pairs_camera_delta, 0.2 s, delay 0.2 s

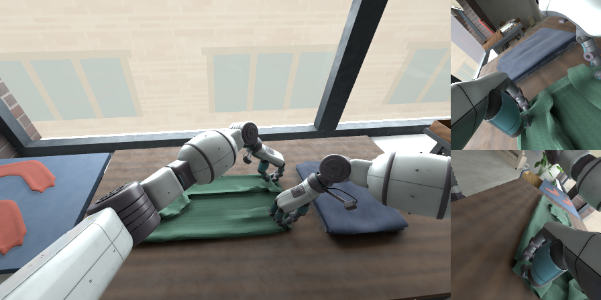R 208 242 726, 0 76 65, -100 5 -6, 2, tips 23 50 150, 30 72 153, 6 73 153. L 181 117 877, 1 76 65, -100 7 -6, 1, tips 23 -50 150, 30 -72 153, 6 -71 153. Base. Head -5 40. Camera 1474, 0 -77 -64

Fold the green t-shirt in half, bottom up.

R: position x=+0 y=+1 z=+2 rotation rx=-0.2 ry=-0.1 rz=+0.0 grip=-2 thumb thumb_x=+2 thumb_y=+18 thumb_z=-7 index index_x=-1 index_y=-15 index_z=-5 middle middle_x=+0 middle_y=-9 middle_z=-3 | L: position x=-2 y=+1 z=+2 rotation rx=-0.1 ry=-0.2 rz=+0.3 grip=-1 thumb thumb_x=+1 thumb_y=-20 thumb_z=-7 index index_x=+0 index_y=+18 index_z=-6 middle middle_x=+1 middle_y=+8 middle_z=-2 | base forward=+0 left=+0 turn_left=+0.0
